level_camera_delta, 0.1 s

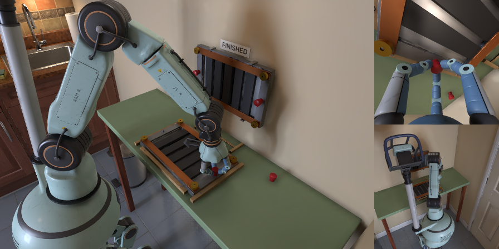R 90 628 579, 13 99 11, 78 -17 60, 17, tips 0 -17 145, 14 9 146, -14 8 146. Base. Camera 677, -1 59 80, 100 2 0

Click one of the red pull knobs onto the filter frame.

R500506500500500500505t500528483i466480471m534480471 B500500500
